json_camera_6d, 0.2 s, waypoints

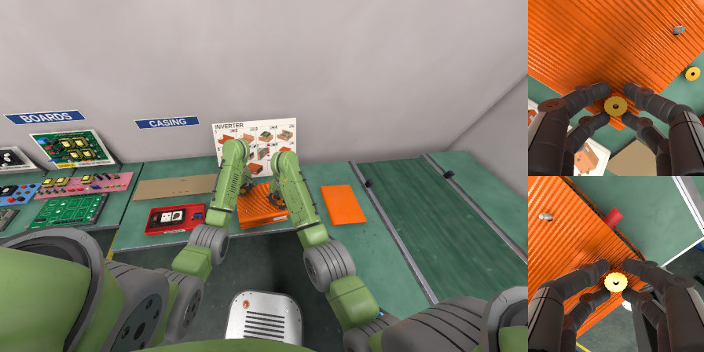R 68 115 771, 0 62 78, 85 41 -33, 13, tips 18 -14 147, 18 15 147, -18 14 147, -18 -14 147. L -97 68 810, 0 62 79, -66 59 -46, 13, tips 19 15 147, 18 -14 147, -18 -14 146, -18 15 147. Base. Head 7 52. Camera 1603, 0 -62 -79
{"right": {"position": [0.068, 0.115, 0.771], "rotation": [0.523, -0.669, 0.528, 0.852, 0.409, -0.326], "gripper": 0.013, "thumb": [0.018, -0.014, 0.147], "index": [0.018, 0.015, 0.147], "middle": [-0.018, 0.014, 0.147], "ring": [-0.018, -0.014, 0.147]}, "left": {"position": [-0.097, 0.068, 0.810], "rotation": [0.747, 0.523, -0.410, -0.665, 0.586, -0.463], "gripper": 0.013, "thumb": [0.019, 0.015, 0.147], "index": [0.018, -0.014, 0.147], "middle": [-0.018, -0.014, 0.146], "ring": [-0.018, 0.015, 0.147]}, "base": [0.000, 0.000, 0.000], "head": [0.119, 0.902]}

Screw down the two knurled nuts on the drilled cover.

{"right": {"position": [0.068, 0.116, 0.771], "rotation": [0.070, -0.782, 0.619, 0.998, 0.053, -0.047], "gripper": 0.013, "thumb": [0.018, -0.014, 0.147], "index": [0.018, 0.014, 0.147], "middle": [-0.018, 0.014, 0.147], "ring": [-0.018, -0.014, 0.147]}, "left": {"position": [-0.097, 0.068, 0.810], "rotation": [0.970, 0.192, -0.151, -0.245, 0.761, -0.601], "gripper": 0.013, "thumb": [0.019, 0.015, 0.147], "index": [0.018, -0.014, 0.147], "middle": [-0.018, -0.014, 0.146], "ring": [-0.018, 0.015, 0.147]}, "base": [0.000, 0.000, 0.000], "head": [0.118, 0.902]}
